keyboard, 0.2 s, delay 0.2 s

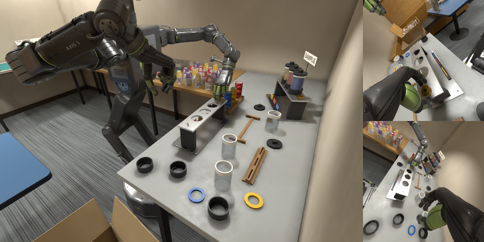R -75 211 525, -1 100 0, 80 0 60, 18, tips 15 30 124, 24 63 125, 6 63 125, -10 40 66, -21 39 60. L 182 424 921, 1 100 1, 54 -1 84, 40, tips 15 -20 124, 24 -74 125, 6 -75 126, -10 -40 66, -22 -39 59. Base. Camera 573, -3 53 85, 100 6 0

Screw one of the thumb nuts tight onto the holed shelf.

R> x1 L> q13 x1
